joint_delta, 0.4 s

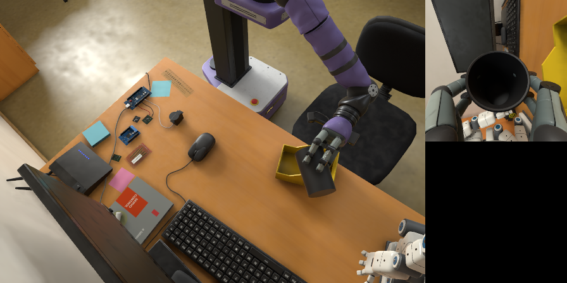R joints 49 71 37 76 -133 81 -47, 594 -531 159, 6 -98 -17, 4 17 -98, 56, tips 19 -34 146, 18 38 146, -18 41 147, -18 -37 146. Torso joints 506. Camera 681 -878 923, -40 28 -87, 75 65 -13

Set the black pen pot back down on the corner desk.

R465476433500551464143485t500524493i500462488m500462489r500537488
